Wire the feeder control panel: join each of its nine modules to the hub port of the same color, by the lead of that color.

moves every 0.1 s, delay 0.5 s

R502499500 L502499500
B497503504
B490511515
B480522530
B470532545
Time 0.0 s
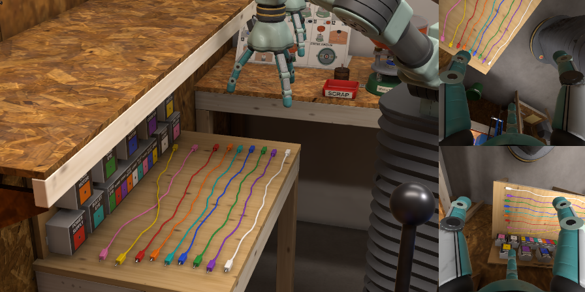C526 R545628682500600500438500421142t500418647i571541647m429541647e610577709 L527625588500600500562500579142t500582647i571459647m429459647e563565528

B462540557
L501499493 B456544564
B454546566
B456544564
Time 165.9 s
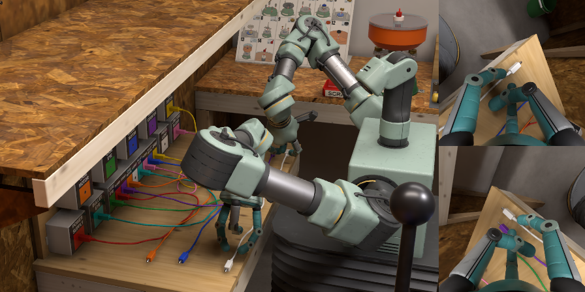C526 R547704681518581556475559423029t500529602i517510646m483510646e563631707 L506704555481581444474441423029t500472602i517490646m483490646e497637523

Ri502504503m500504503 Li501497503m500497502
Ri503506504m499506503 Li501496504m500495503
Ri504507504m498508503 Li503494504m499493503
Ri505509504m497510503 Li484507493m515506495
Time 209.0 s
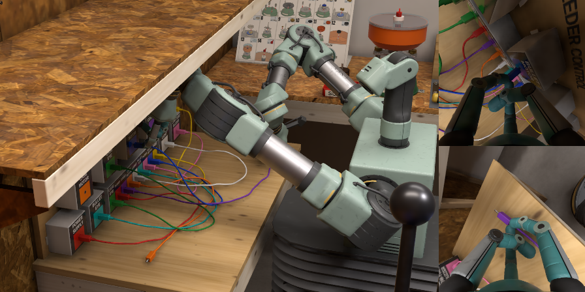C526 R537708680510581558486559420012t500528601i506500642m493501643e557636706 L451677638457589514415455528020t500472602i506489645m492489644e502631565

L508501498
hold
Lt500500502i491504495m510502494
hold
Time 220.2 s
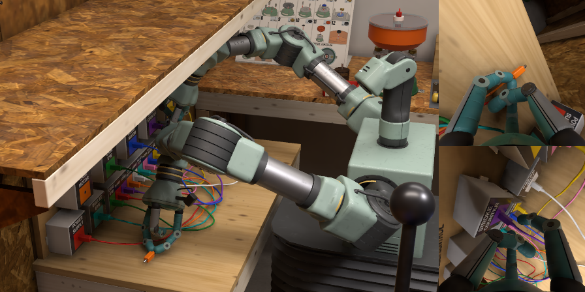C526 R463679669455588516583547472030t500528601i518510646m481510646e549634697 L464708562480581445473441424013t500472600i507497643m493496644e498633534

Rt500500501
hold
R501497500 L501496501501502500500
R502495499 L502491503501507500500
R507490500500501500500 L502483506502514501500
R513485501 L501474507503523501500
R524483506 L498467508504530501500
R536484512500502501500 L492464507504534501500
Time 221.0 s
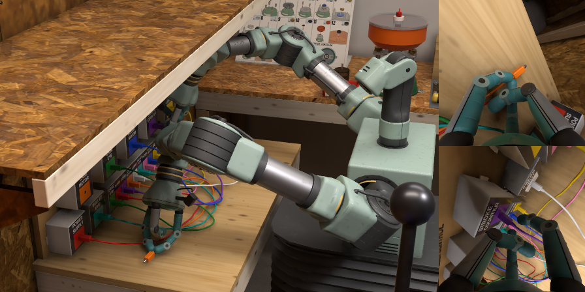C526 R463679669455588516583547472029t500528602i517510646m483510646e549634697 L464708562480581445473441424013t500472600i507497643m493496644e498633533

R548488518500503501500 L486464506504536501500
R556492523500504501500 L481465505505537501500
R560497526500504500500 L478466504505537501500
R562502527500504500500 L477467503505537501500
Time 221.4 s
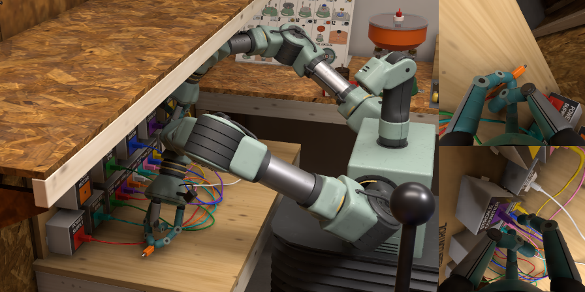C526 R465676670456588516583547471029t500528602i517510646m483510646e552631698 L463703565470582451460443428013t500472600i507497643m493496644e501628529

R563506527501504500500 L477468503504537503500
R563510527501505500500 L478467503504537505500
R563510527500505500500e553512528 L478470503504536506500
R562510527500505500500 L478473503504535507500e506517468
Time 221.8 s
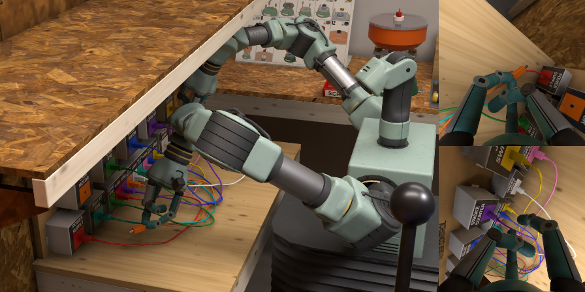C526 R481672675455587517582549468029t500528602i517510646m483510646e566629708 L458691567454584471435446447013t500472600i506497643m493496644e506625517

R560508526500504500500 L478482504504533505500e501520475
R557507524500504500500 L477492505504531500500e495521484
R549504520500503500500 L479500505503526497500
R537503516500503500500 L483504504502519496500
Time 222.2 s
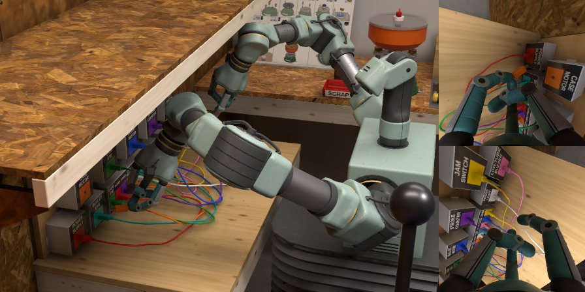C526 R501675685455587520580549465029t500528602i517510646m483510646e583633719 L450681569444583497420445476013t500472600i506497643m493496644e510629504

R524501510 L489503503501512497500
L495502501501506499500
hold
hold
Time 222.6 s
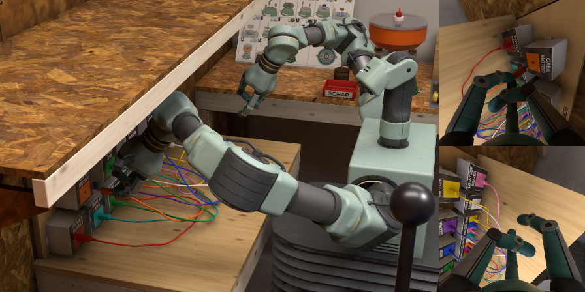C526 R520677693455587522577550461029t500528602i517510646m483510646e601639726 L443676572445581522418443504013t500472600i507497643m493496644e509635497

hold
hold
hold
L497502500
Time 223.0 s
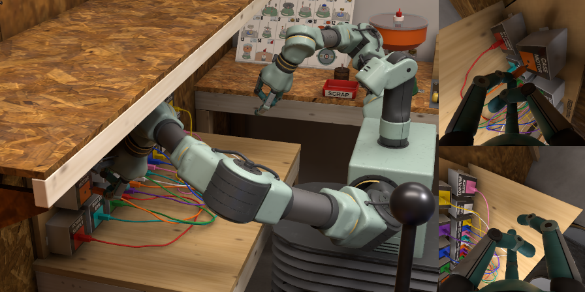C526 R528678697455586523576550459029t500528602i517510646m483510646e606642728 L439677573452582530417446515013t500472600i507497643m493496644e508637497

L493505501
L492507503
R501499500 L495505504
L498503504
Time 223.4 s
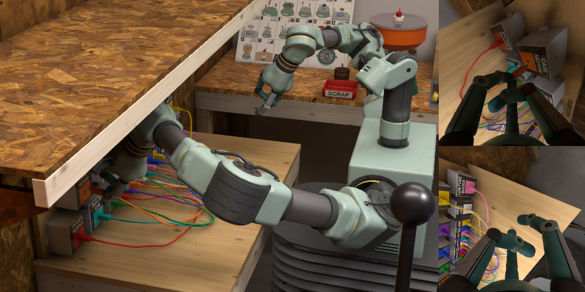C526 R528678697456587523577550459029t500528602i517510646m483510646e606641728 L439677573451582530417445515013t500472600i507497643m493496644e508638497

L499502504
L499501503
L498500502
L497497501
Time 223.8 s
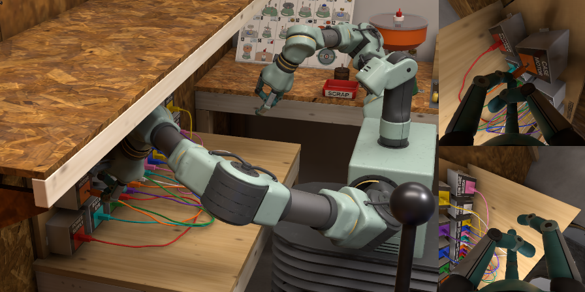C526 R528678697456587523577550459029t500528602i517510646m483510646e606641728 L437679573451582530417446515013t500472600i507497643m493496644e506639499

L497495501
L497493500
L498493500
L498494499500500500500
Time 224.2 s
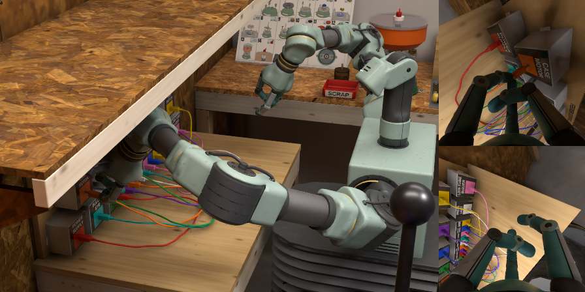C526 R528678697456587523577550459029t500528602i517510646m483510646e606642728 L436680575451582530417446515013t500472600i507497643m493496643e505639500

L499496500
Lt500500501
hold
Lt500500502
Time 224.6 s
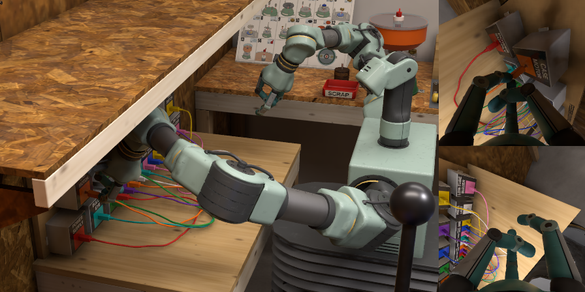C526 R528678697456587523576550459029t500528602i517510646m483510646e606642728 L435680575452582530417446515014t500472600i506495644m493495644e505638500

hold
L498498500
L496497501
L492496501
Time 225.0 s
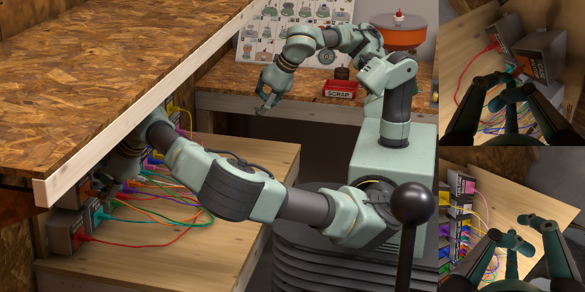C526 R528678697456587523576550459029t500528602i517510646m483510646e606642728 L435679575452582530417446515014t500472601i507495644m493494644e505638501

L489496503
L487496503
L487497504
L487498503
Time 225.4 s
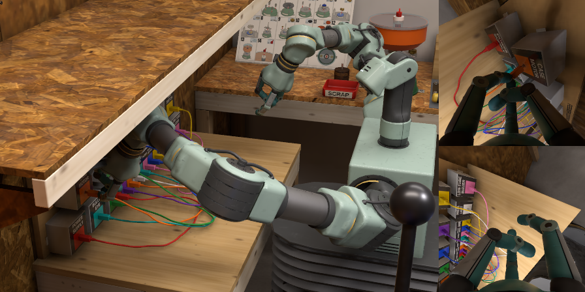C526 R528678697456587523576550459029t500528602i517510646m483510646e606642728 L435679575452582530417446515015t500472603i506494644m493494644e505638501

L487499503t500500499
L492499502t500500499
L496500501t500500501
L501501499500500502500t500500501
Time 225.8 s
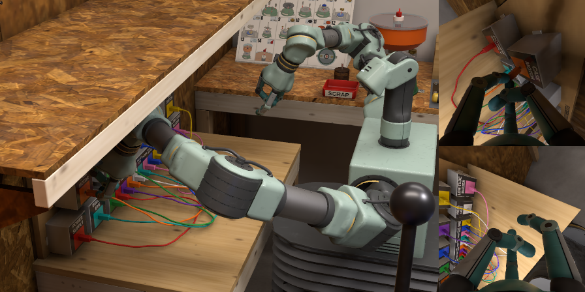C526 R529678697456587523576550460029t500528602i517510646m483510646e606642728 L433677576453583530417447515020t500472602i507490645m493490645e504638503

L506502497
L508502497t500500498
hold
L504500498
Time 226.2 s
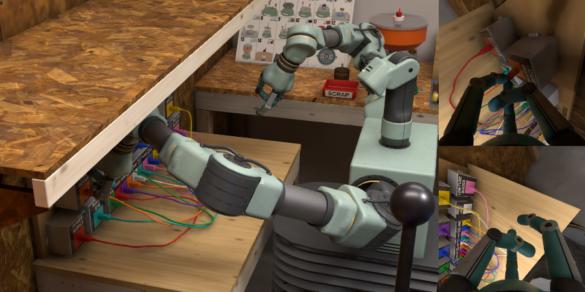C526 R529678697456586523576550460029t500528602i517510646m483510646e606642728 L431677576453583530416447515022t500472602i508488645m493488645e503638505

hold
L502498499
hold
hold
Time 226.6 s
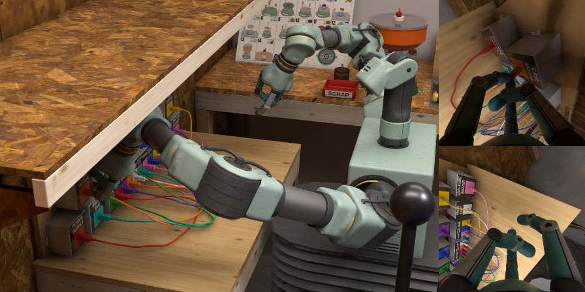C526 R528678697456587523577550459029t500528602i517510646m483510646e606642728 L433678576452582530417446515015t500472601i507495644m493494644e504638502

hold
Lt500500501i508495499m492495499
hold
Lt500500499i508495499m492495499
Li508496502m492496502
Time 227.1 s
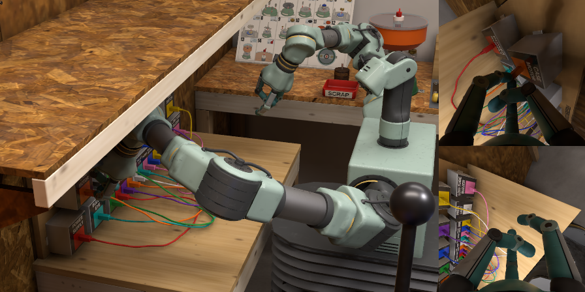C526 R528678697456587523577550459029t500528602i517510646m483510646e606642728 L433678575452582530417446515014t500472601i507496644m493496644e504638502

Li504498503m496498503
Li502499503m499500503
Lt500500501i499501502
hold
Lt500500502
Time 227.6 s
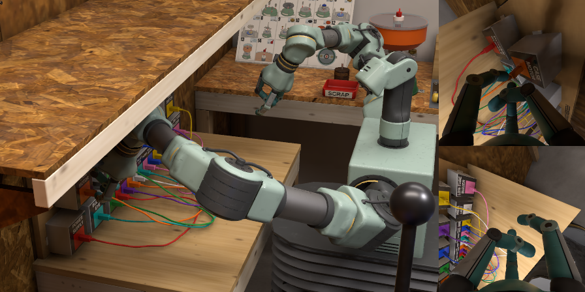C526 R528678697456587523576550459029t500528602i517510646m483510646e606642728 L434678575452582530417446515026t500472601i514491642m485491643e505638502

hold
hold
L503495498500500502500
L506490496501499503500
L517484489500498503500
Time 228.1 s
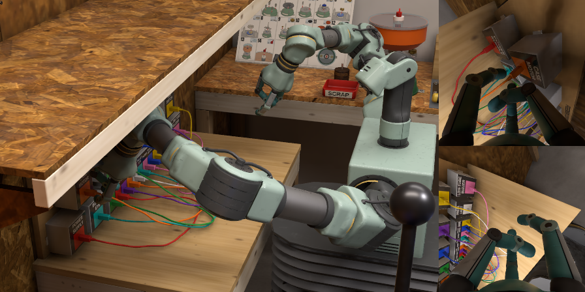C526 R528678697456587523577550459029t500528602i517510646m483510646e606642728 L434678575452582530417446515029t500472602i516491646m483490646e505638502

L530481481498497502500m500500501
L547484471495496499500e527486474
L560491464492495496500e532486469
L569501459491494495500e535491465
L572510457491493496500e534498463
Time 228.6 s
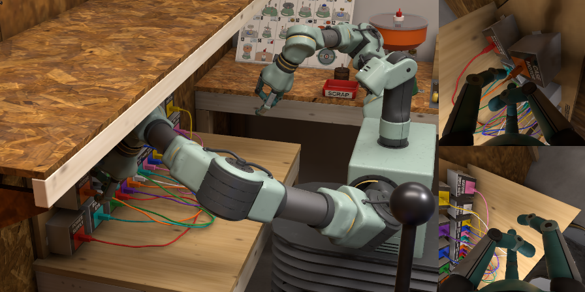C526 R528678697456587523577550459029t500528602i517510646m483510646e606642728 L434677575450581530418444515028t500472602i516491646m483490646e506638500

L572514457491493498500e530509463
L569514459492493498500e526514466
L557510466493494499500e519515474
L542506475494496499500e511513483
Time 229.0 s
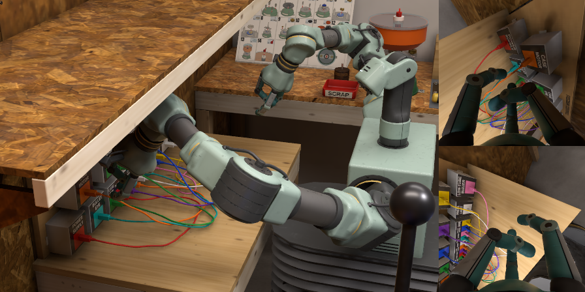C526 R528678697456587523577550459029t500528602i517510646m483510646e606642728 L449672565449583523417446514028t500472602i516491646m483490647e516633490

L525503486496497499500
hold
hold
hold
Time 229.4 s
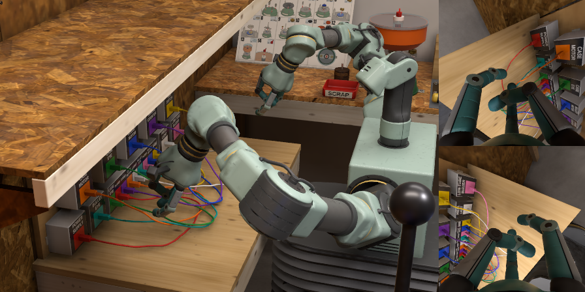C526 R528678697456587523577550459029t500528602i517510646m483510646e606642728 L472677551450586512415449512029t500472602i516491646m483490647e526637478

hold
hold
L501499499
hold
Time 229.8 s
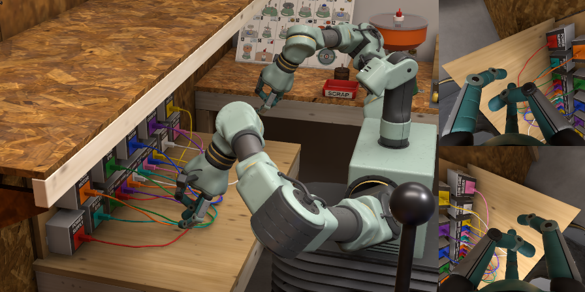C526 R528678697456587523577550459029t500528602i517510646m483510646e606642728 L481678546450586507414450511028t500472602i516491646m483490647e527639475

hold
hold
hold
hold
hold
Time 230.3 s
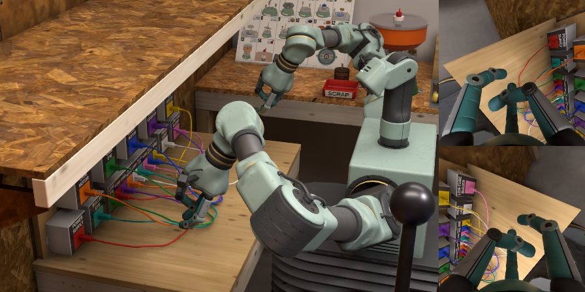C526 R528678697456587523577550459029t500528602i517510646m483510646e606642728 L481678546450587506414450511028t500472602i516491646m483490647e527639475

hold
hold
hold
hold
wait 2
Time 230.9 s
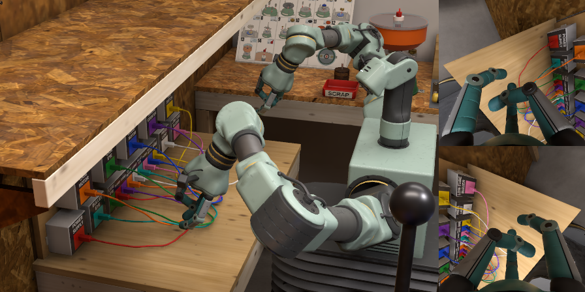C526 R528678697456587523577550459029t500528602i517510646m483510646e606642728 L481678546450587506414450511028t500472602i516491646m483490647e527639475

hold
hold
hold
hold
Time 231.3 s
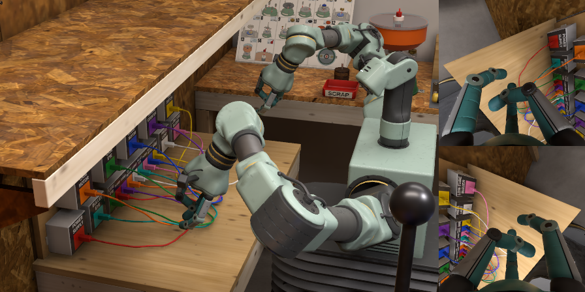C526 R528678697456587523577550459029t500528602i517510646m483510646e606642728 L481678546450587506414450511028t500472602i516491646m483490647e527639475

done
